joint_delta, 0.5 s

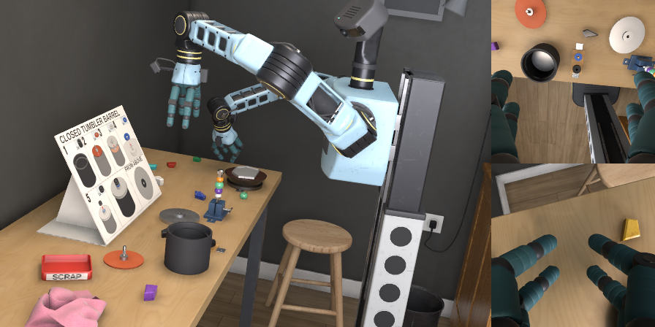R joints 90 65 -111 91 -112 92 49, 441 -487 58, -18 -50 -85, -94 34 0, 29, tips 19 -23 131, 19 22 131, -19 22 131, -19 -23 131. L joints 134 41 -115 88 -59 97 -48, 481 214 345, 0 0 -100, 0 -100 0, 112, tips 19 66 131, 19 -66 131, -19 -66 131, -19 66 131. Torso joints 640. Base. Camera 181 1751 719, 8 -95 -29, -99 -12 12

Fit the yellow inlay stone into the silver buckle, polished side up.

R523676502684454545518499t500500500i500499499m500499499r500501499
